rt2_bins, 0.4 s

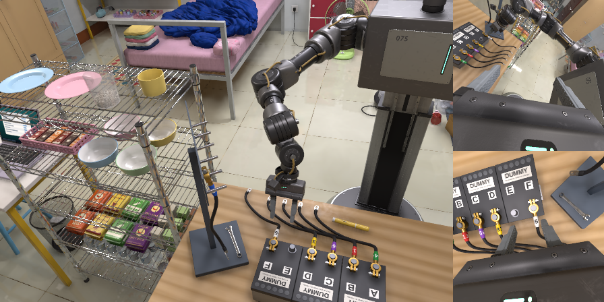R 700 -254 175, 39 5 -92, 15 -99 0, 50. L 373 131 538, 10 -86 -50, -88 -31 36, 110. Camera 1322 -12 1001, -64 -43 -64, -48 87 -11

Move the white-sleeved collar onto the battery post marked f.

0 119 130 138 128 128 128 139 128 128 128 128 128 128 0
